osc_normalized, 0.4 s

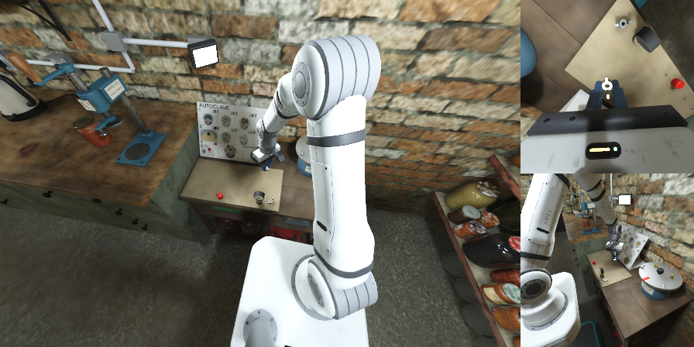R 476 239 156, 0 0 -100, -77 63 0, 17. Camera -5 165 789, 57 12 -82, 21 -98 0

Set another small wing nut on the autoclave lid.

[0.254, -0.664, 0.183, 0.012, 0.000, -0.304, 1.00]
